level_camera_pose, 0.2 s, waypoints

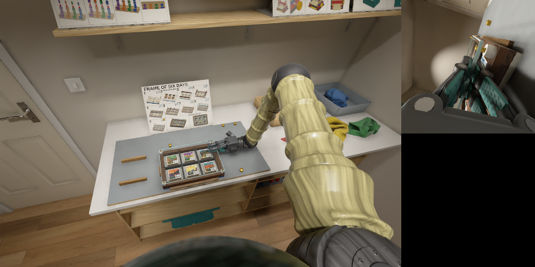R 61 735 641, -97 -1 -24, -1 100 -1, 4. Base. Head -24 44. Camera 1652, 0 70 72, 100 0 0
R515684410403499476499600499004 B500500500 E500500

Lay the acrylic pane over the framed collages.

R515682410403497476498600498000 E501500
